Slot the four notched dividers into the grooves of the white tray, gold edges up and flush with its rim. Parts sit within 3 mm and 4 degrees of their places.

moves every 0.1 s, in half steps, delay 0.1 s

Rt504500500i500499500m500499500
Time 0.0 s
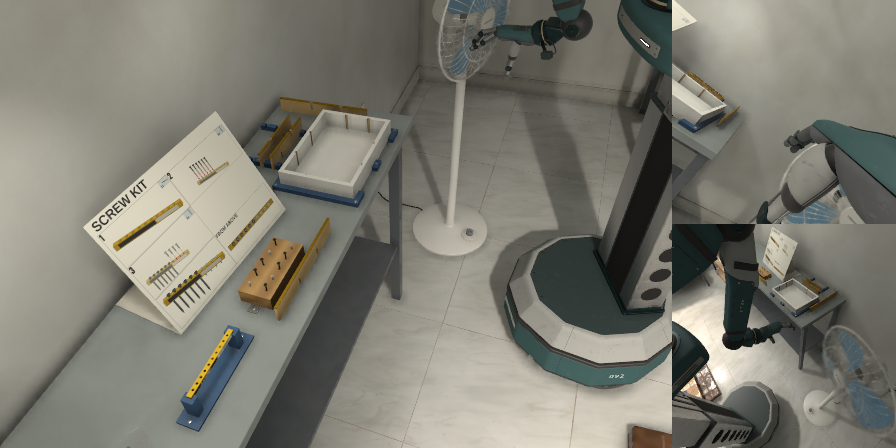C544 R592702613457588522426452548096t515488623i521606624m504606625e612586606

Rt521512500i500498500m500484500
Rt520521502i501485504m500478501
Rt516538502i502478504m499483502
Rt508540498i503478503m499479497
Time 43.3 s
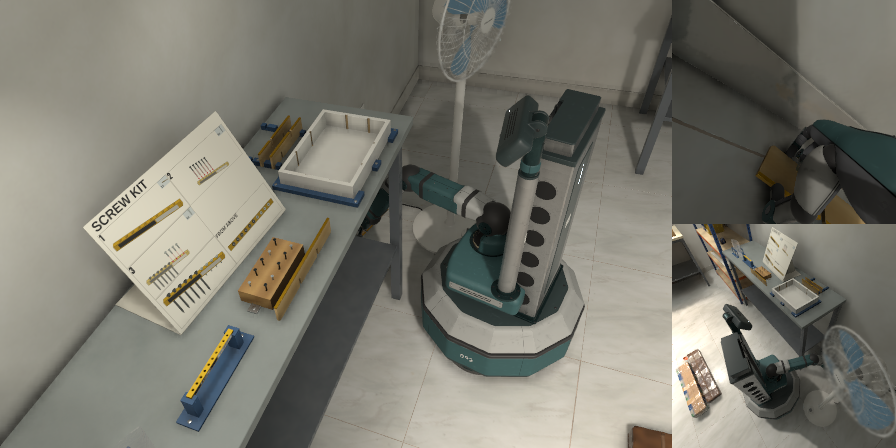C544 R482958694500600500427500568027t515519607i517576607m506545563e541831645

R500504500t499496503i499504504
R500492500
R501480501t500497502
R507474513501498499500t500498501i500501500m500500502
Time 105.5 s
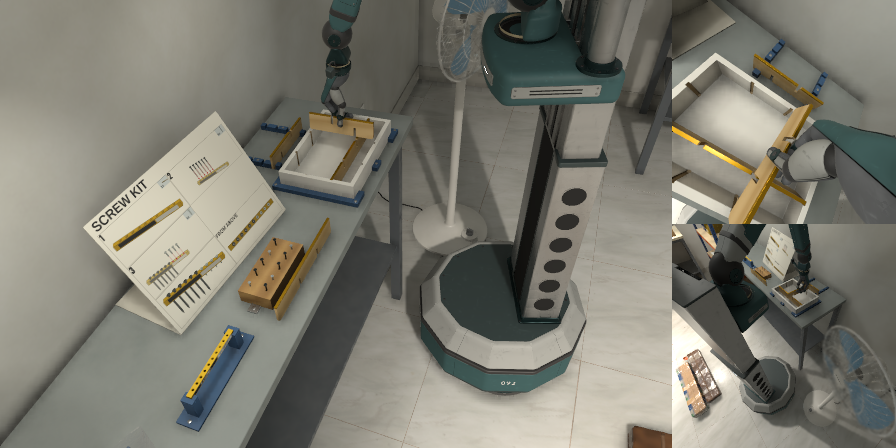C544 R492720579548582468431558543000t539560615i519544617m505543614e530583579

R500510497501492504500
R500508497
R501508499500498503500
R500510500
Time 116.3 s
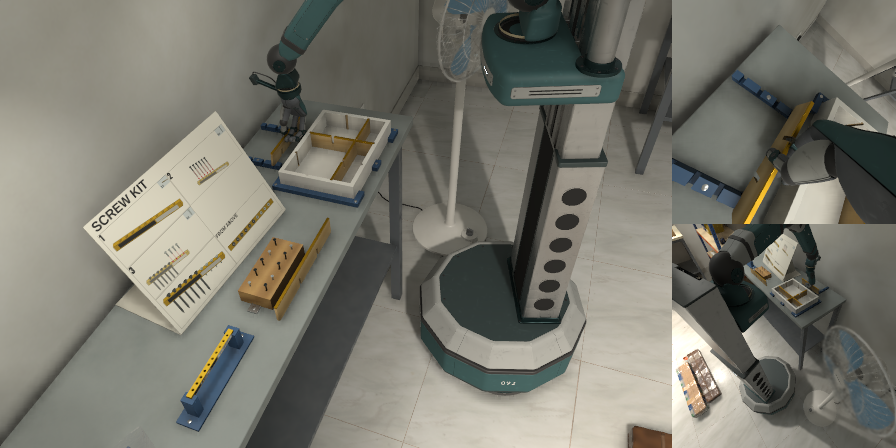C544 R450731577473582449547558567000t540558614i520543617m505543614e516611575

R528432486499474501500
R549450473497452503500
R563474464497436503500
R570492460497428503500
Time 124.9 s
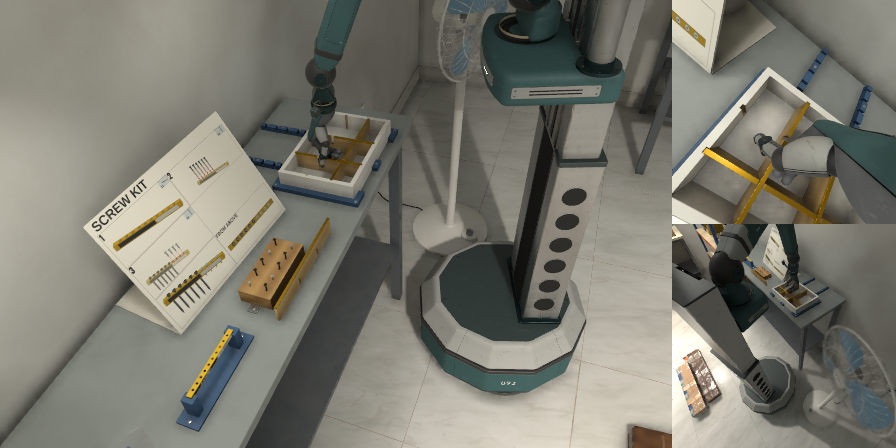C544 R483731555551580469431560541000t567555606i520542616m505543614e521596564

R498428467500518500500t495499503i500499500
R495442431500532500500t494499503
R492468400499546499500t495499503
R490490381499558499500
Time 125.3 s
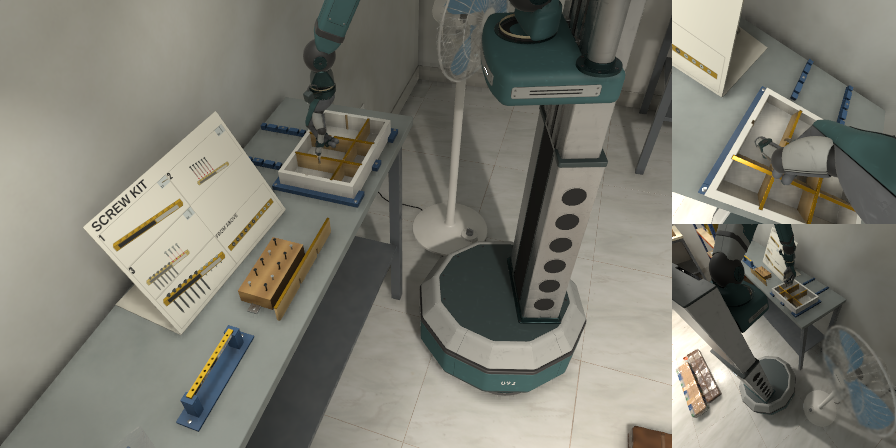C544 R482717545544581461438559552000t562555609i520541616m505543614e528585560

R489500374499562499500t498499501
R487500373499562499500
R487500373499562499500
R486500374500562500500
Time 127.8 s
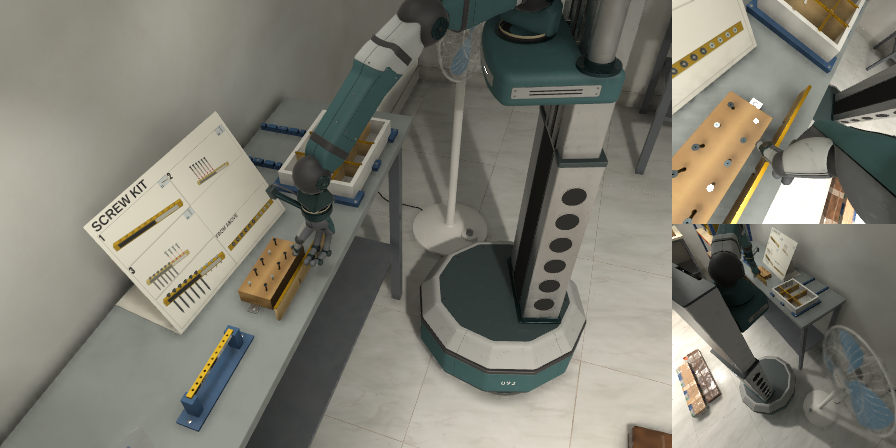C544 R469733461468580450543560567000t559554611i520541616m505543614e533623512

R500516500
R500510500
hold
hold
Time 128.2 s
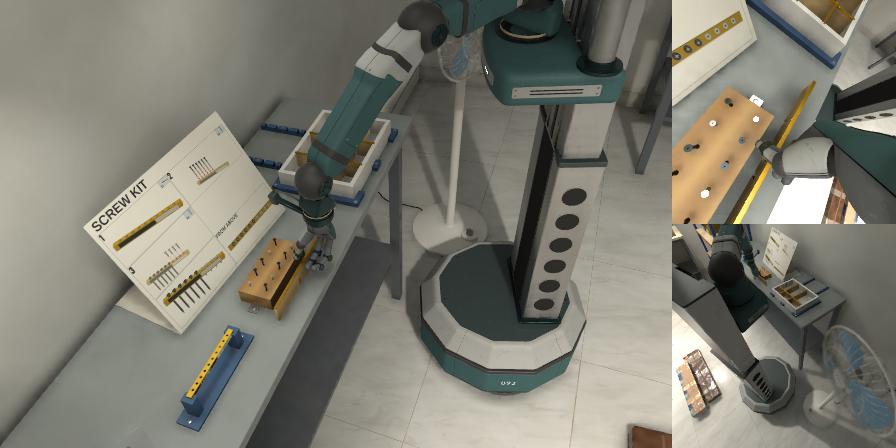C544 R469736461467580449543561567000t560553610i520541616m505543614e533626512

Rt500501500
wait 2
R497502500
R496494501
R496480501
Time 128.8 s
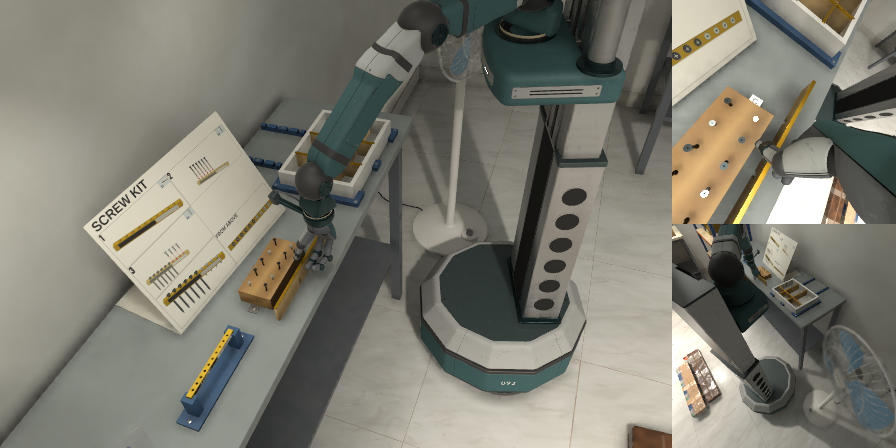C544 R469736460467580449543560567000t560554610i520541616m505543614e533626512

R499468501
R501468501500498500500
R500476500
R499484501t500499500
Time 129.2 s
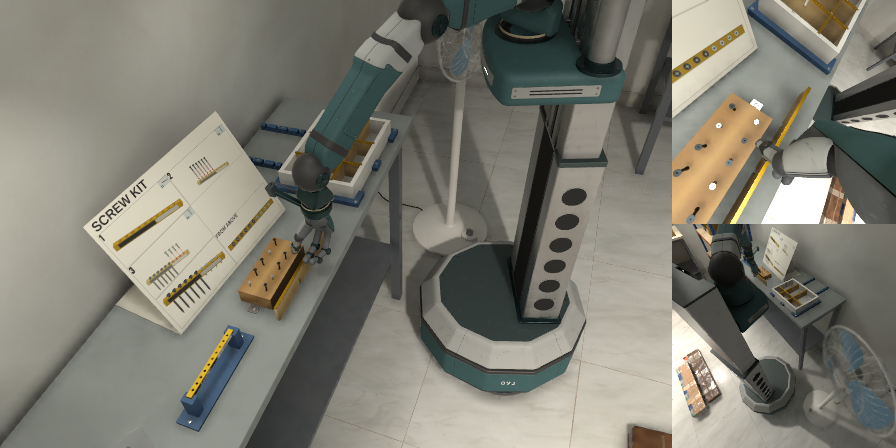C544 R469730461468580449543560567000t560554610i520541616m505543614e533621512

R499490501
R500494500
hold
hold
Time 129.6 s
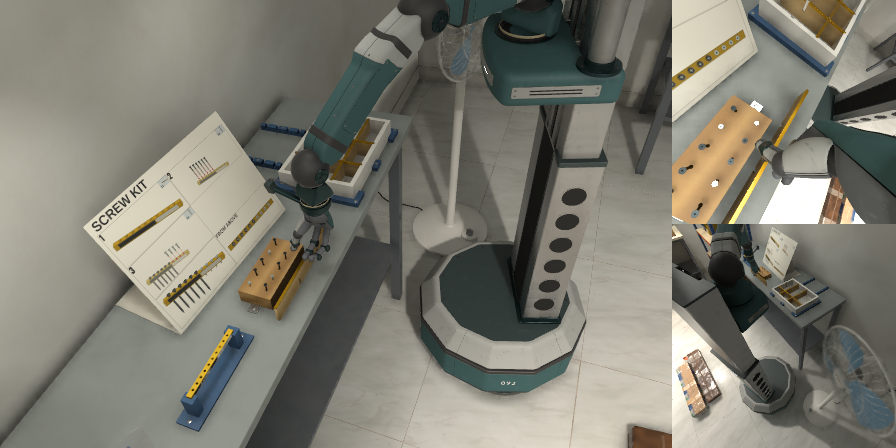C544 R469728461468580449543560567000t560553610i520541616m505543614e533619512

hold
hold
R503514500
R503530500
R501536499
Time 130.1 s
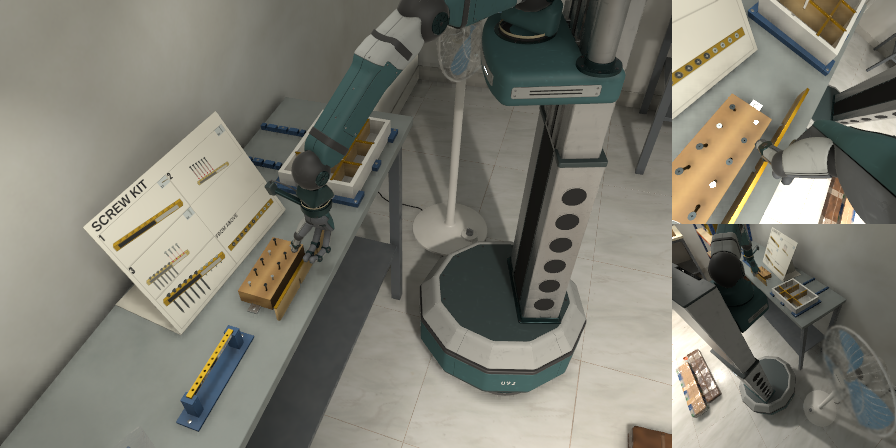C544 R469730461468580449543560567000t560553610i520541616m505543614e533620512

R500534500
R500524500
R501514501
R501510501
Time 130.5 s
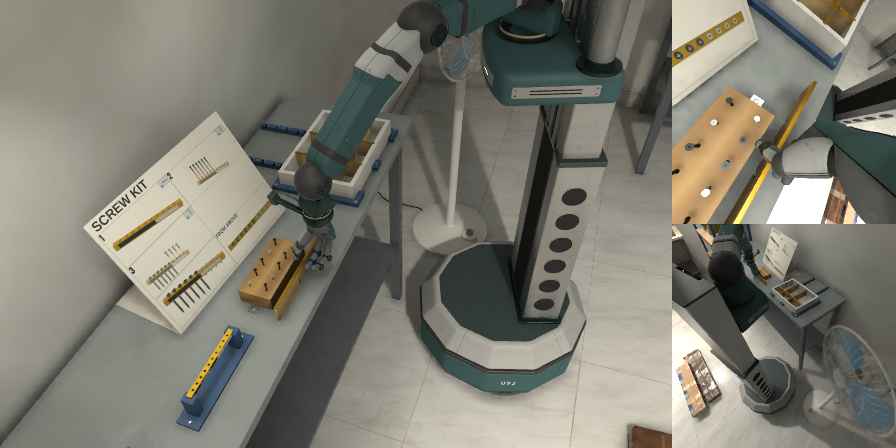C544 R469736460468580449543560567000t560553610i520541616m505543614e533626512

Rt500501500
Rt500501500
hold
R497508500501500499500
Rt500501500
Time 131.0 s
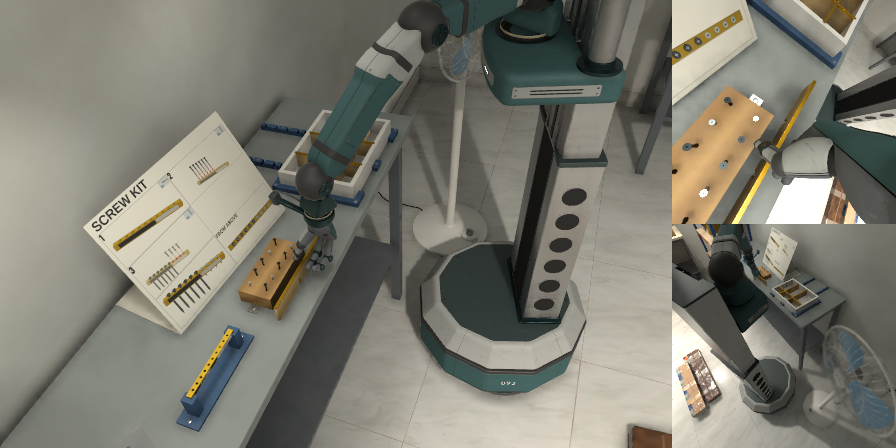C544 R469736460467579449543561567000t561552610i520541616m505543614e533626512

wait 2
R497502503
R497494503
R497480503
R499468501
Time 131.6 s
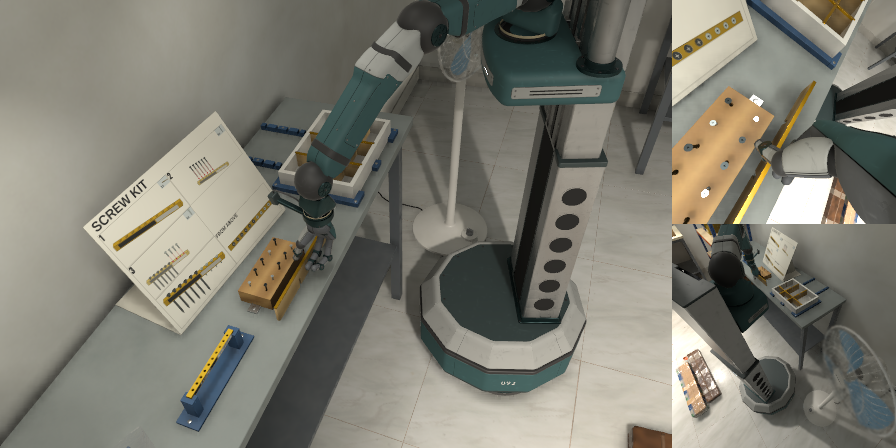C544 R469735461467580449543560567000t561553610i520541616m505543614e533625512

R500468500
R500476500t499499501
R499484501
R499490501
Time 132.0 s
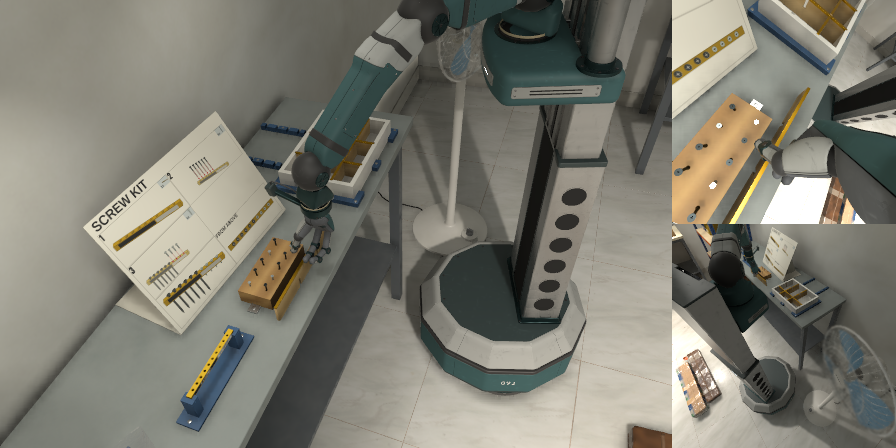C544 R469729461468580449543560567000t561553610i520541616m505543614e533620512

R500494500
hold
hold
hold
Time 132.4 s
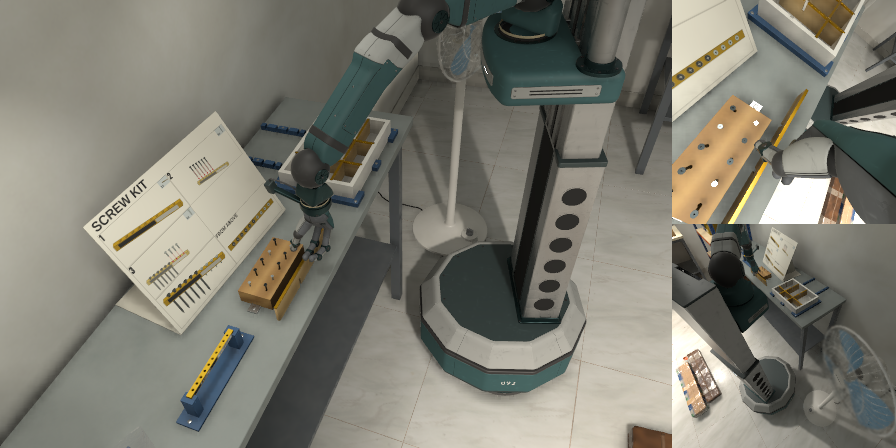C544 R469728461468580449543560567000t560552611i520541616m505543614e533619512

hold
R501514499
R501530499
R503536500
R501534501
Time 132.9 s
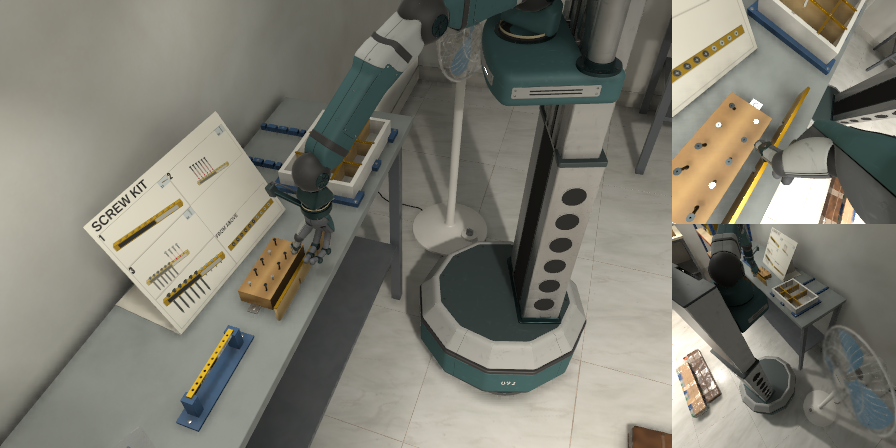C544 R469731460468580449543560567000t560552611i520541616m505543614e533622512

R500524500
R500516500
hold
hold
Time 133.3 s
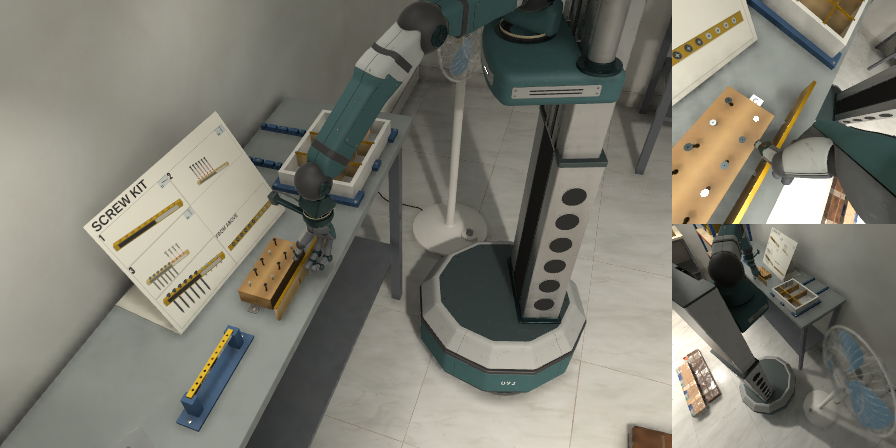C544 R469736460467580449543560567000t561552611i520541616m505543614e533626512

Rt500501500
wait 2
R497502503
R497494503
R496480501501500499500
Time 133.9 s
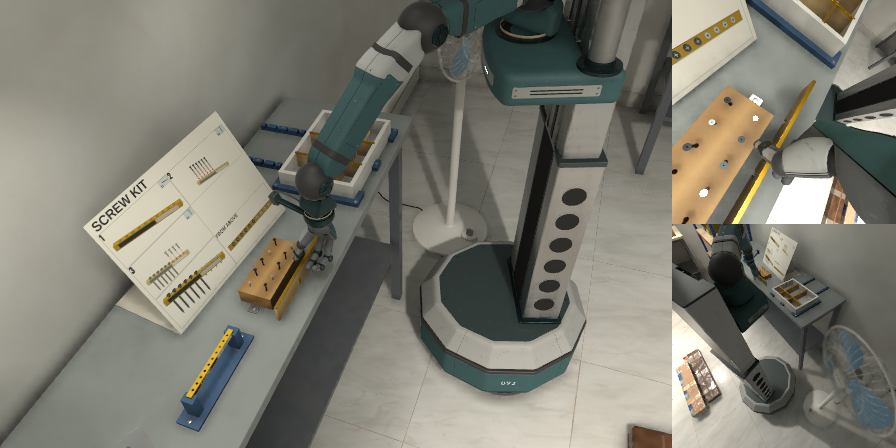C544 R469736460467580449543560567000t561552611i520541616m505543614e533626512

R499468501
R501468501
R500476500
R499484499t499499501
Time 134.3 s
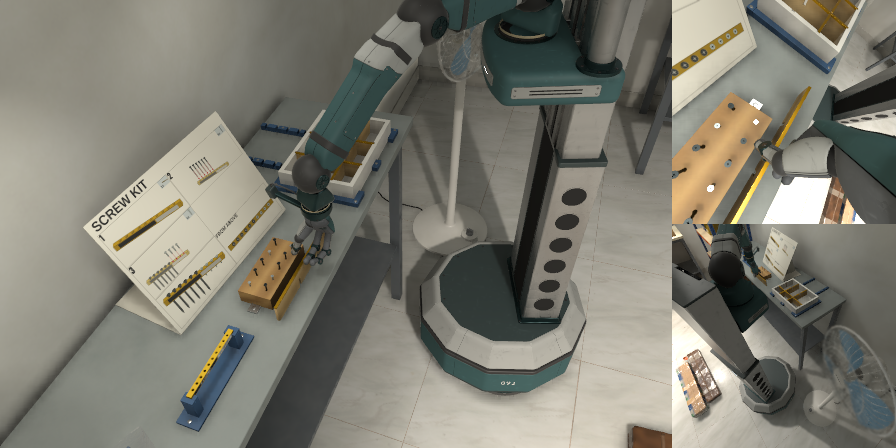C544 R469731461468580450543560567000t561553611i520541616m505543614e533621512

R500490500
hold
hold
hold
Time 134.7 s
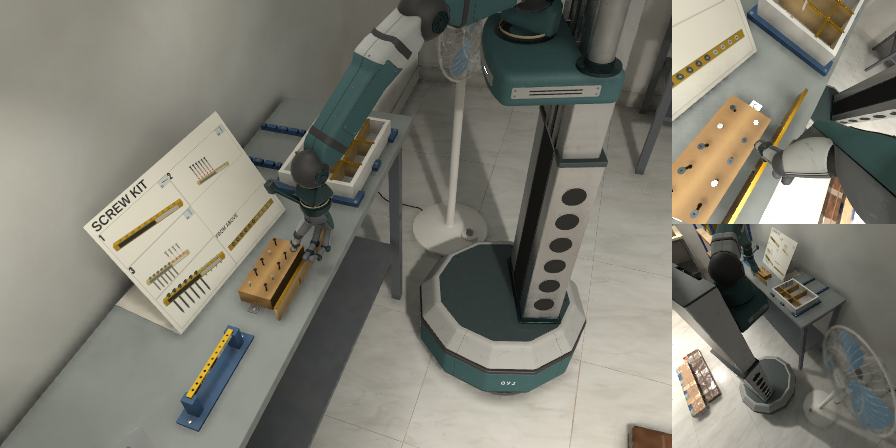C544 R469728461468580450543560567000t560552612i520541616m505543614e533620512

hold
hold
R501514501
R501530501
R501536501
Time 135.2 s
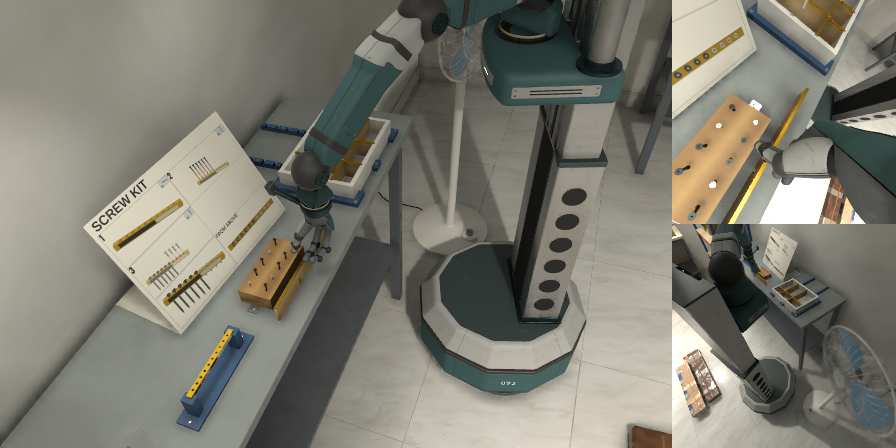C544 R469730461468580450543560567000t560552612i520541616m505543614e533620512

R500534500
R500524500499500501500
R500514500
R499510501
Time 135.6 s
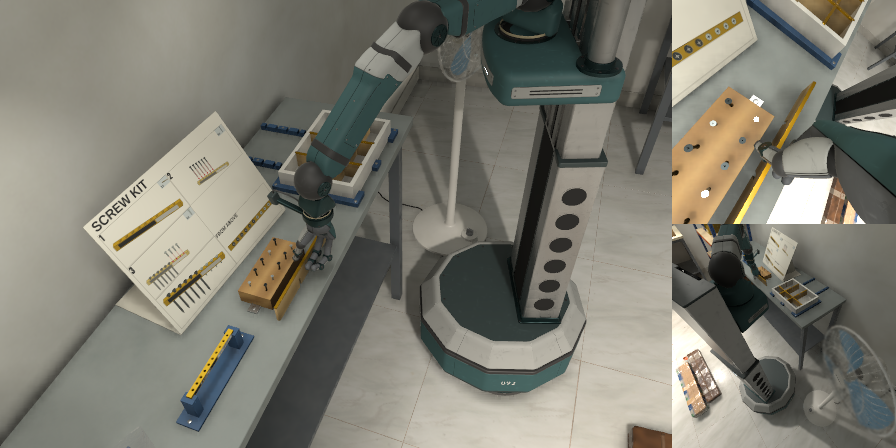C544 R469736461467580449543560567000t560552611i520541616m505543614e533626512

hold
Rt500501500
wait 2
R497502500
R497494500
R497480500501498499500
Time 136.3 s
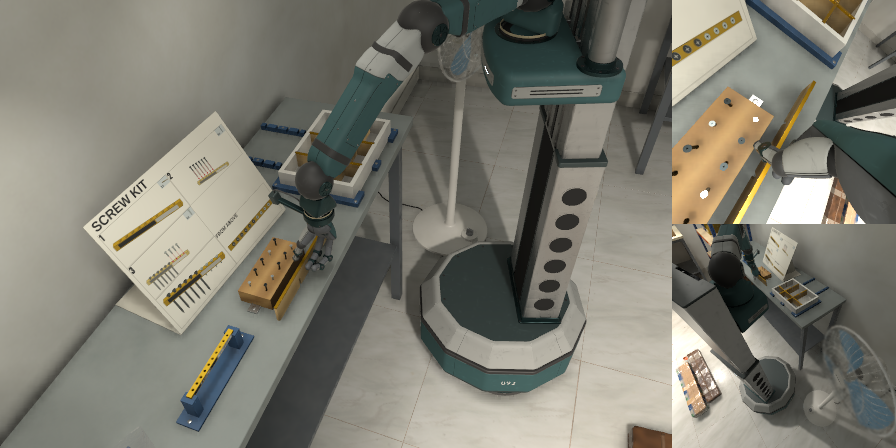C544 R469736461467580449543561567000t560551612i520541616m505543614e533625512

R500468500
R500468500
R500476500t500499500
R500484500
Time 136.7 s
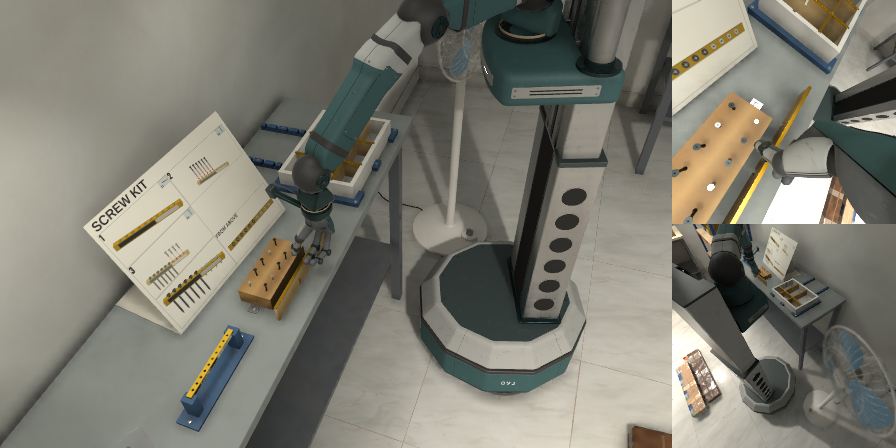C544 R469730461468580449543560567000t560552612i520541616m505543614e533621512

R500492500
R500496500
hold
hold
